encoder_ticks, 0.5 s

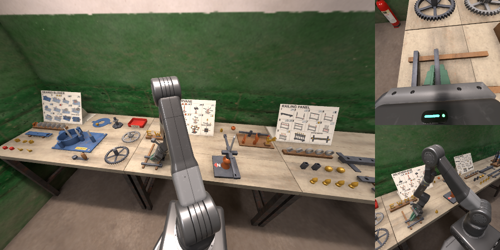R joints -27 54 93 76 38 51, 440 325 21, 0 67 -74, 100 0 0, 12. Torso joints 421. Base. Head 7 38. Camera -82 12 736, 79 10 -61, 12 -99 0
1742,2667,3109,2917,2479,2630,12,421,0,0,2048,2129,2475

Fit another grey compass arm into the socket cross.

1738,2645,3113,2897,2482,2659,0,421,0,0,2048,2128,2475
